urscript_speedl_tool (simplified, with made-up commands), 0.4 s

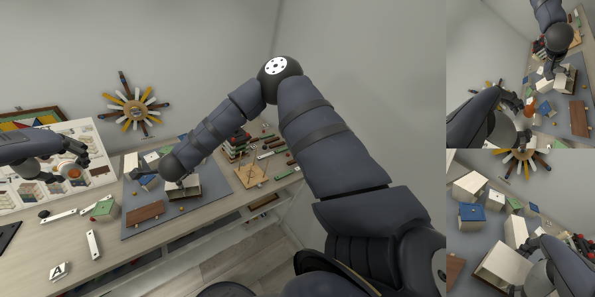R -157 475 345, 0 100 0, -18 0 98, 53, tips 15 12 124, 24 80 125, 7 80 125, -11 43 56, -22 42 51. L -343 258 218, -17 96 23, -48 12 -87, 29, tips 15 -24 124, 24 -68 125, 7 -68 124, -10 -43 56, -22 -42 51. Base. Head -26 42. Camera 581, 0 66 75, 100 0 0

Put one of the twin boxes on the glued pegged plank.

right: speedl(in_tool([-0.002, -0.001, 0.015, 0.00, 0.00, 0.00]), a=5)
right: rq_move(153)
right: set_thumb([0.000, 0.000, 0.000])
right: set_index([0.000, 0.000, 0.000])
right: set_middle([0.000, 0.000, 0.000])
right: set_ring([0.000, 0.000, 0.000])
right: set_little([0.000, 0.000, 0.000])
left: speedl(in_tool([0.000, 0.000, 0.000, 0.00, 0.00, 0.00]), a=5)
left: rq_move(217)
left: set_thumb([0.000, 0.000, 0.000])
left: set_index([0.000, 0.000, 0.000])
left: set_middle([0.000, 0.000, 0.000])
left: set_ring([0.000, 0.000, 0.000])
left: set_little([0.000, 0.000, 0.000])
set_base([0.000, 0.000, 0.000])
set_head([0.00, 0.00])
